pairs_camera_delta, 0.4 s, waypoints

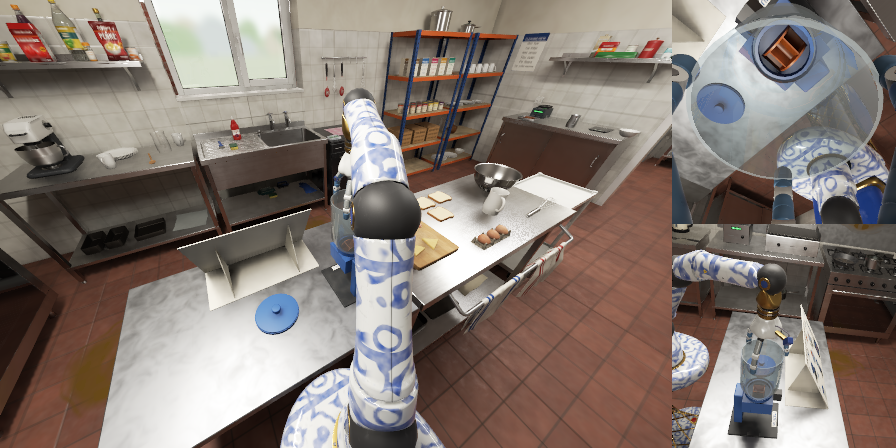R 51 -69 665, 0 80 61, 68 45 -58, 132, tips 0 -73 148, 64 38 147, -65 36 147. Base. Camera 714, 0 -79 -61

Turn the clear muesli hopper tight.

position x=+0 y=-13 z=-12 rotation rx=+0.2 ry=-0.2 rz=-0.1 grip=+7 thumb thumb_x=+0 thumb_y=-3 thumb_z=+0 index index_x=+4 index_y=+1 index_z=+1 middle middle_x=-3 middle_y=+1 middle_z=+1 | base forward=+0 left=+0 turn_left=+0.0
